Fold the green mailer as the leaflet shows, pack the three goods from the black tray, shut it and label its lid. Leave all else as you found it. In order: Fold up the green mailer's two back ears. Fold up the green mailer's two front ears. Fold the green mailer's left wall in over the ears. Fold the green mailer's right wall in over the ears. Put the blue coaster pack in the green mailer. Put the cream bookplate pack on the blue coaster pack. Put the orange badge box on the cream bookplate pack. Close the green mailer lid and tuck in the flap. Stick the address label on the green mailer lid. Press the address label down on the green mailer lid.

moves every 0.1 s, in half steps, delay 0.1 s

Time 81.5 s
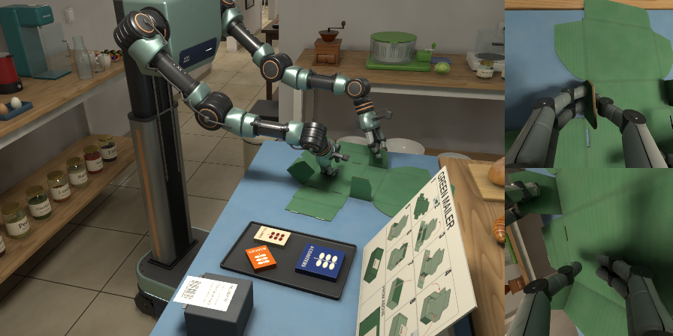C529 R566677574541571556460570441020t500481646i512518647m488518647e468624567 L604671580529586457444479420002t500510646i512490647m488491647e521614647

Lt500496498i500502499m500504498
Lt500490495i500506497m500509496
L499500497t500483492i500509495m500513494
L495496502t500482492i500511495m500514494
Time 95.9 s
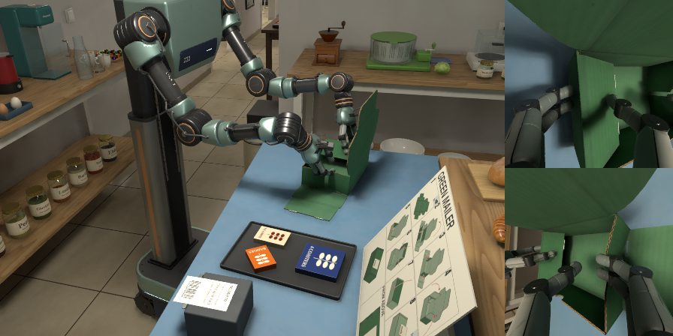C529 R556664550559571538475561425020t500481646i512518647m488518647e452635563 L581671588512588455445468423047t500535645i512471646m488471646e506630655

L501530503515494492500
L501526503509498496500t500496500i500504500m500504500
L504522505505500498500t500496500i500504500m500504500
Rm500505501 L509516505t500495500i500505500m500504500
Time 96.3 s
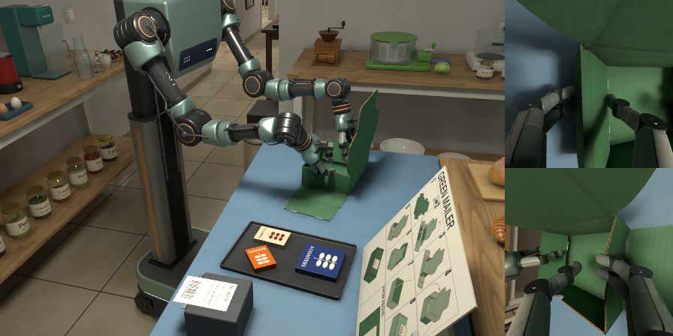C529 R556664550559571538475561425020t500481646i512518647m488518647e452635563 L581676588518591463446478419040t500532645i512474646m488474646e504630651

L509510505503498499500t500494499i500506499m500505499
Ri500512503 L507506504504498497500t500493499i500506499m500505499
Lt500491498i500506499m500505499
Lt500491498i500505499m500505499
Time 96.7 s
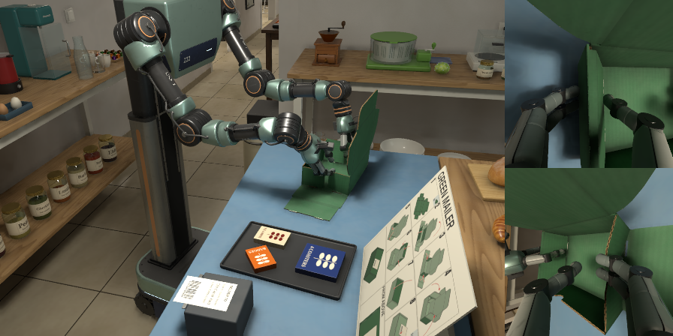C529 R556664550559571538475561425020t500481646i512518647m488518647e451635563 L583678588519592465447480418031t500528645i512480645m488479645e504629651

L501500503499500502500t500491498i500506499m500506499
L501498503493502505500t500491498i500507498m500507499
Rm500506501 L501496503487506507500t500491498i500508498m500508499
L502494505481508506500t500491498i500509498m500508498
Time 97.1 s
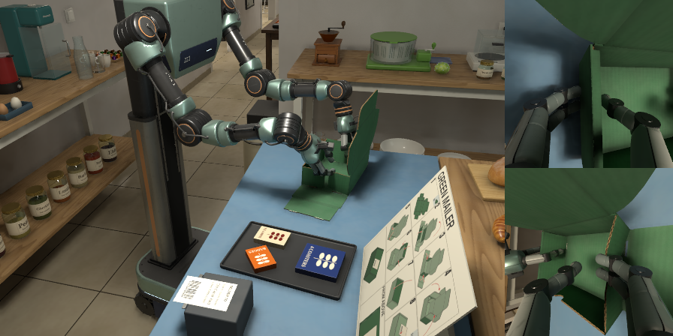C529 R556664550559571538475561425019t500481646i512518647m488518647e451635563 L583678589517591462446477419024t500523644i512482645m488482645e505629652

L502494505478508504500t500489497i500509498m500509498
Ri500513503 L500494504475508500500t500488496i500510497m500509497
L500496504477508497500t500486495
L499498502481506490500t500484494i500510497m500509497
